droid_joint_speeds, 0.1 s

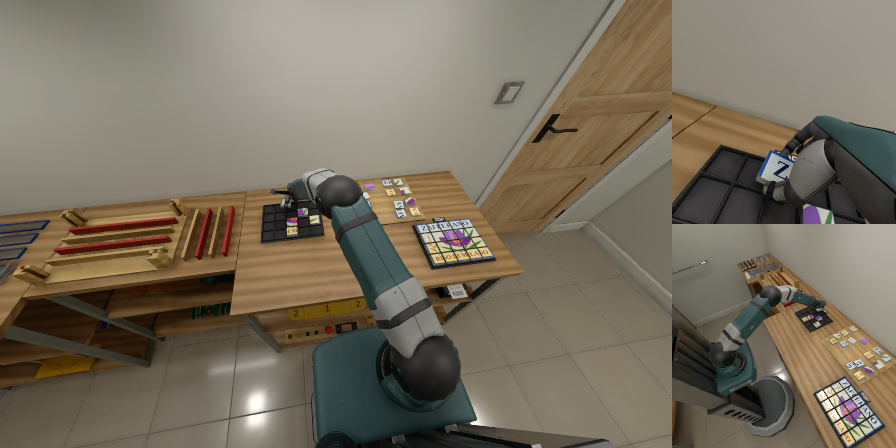R joints -19 64 68 4 38, 765 281 58, 8 42 -90, 98 -18 0, 25, tips 15 19 124, 15 73 125, 7 45 62. Torso joints 650. Base. Head -8 51. Camera 15 162 796, 62 -9 -78, -14 -99 0

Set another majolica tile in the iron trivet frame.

[-0.25, 0.47, -0.90, 0.49, -0.10, 0.90, 0.000, 0.000, 0.000, 0.000, 0.000, 0.000, 0.000, 0.000, 0.000, 0.001, 0.000, 0.000, 0.00, 0.00, 0.00]
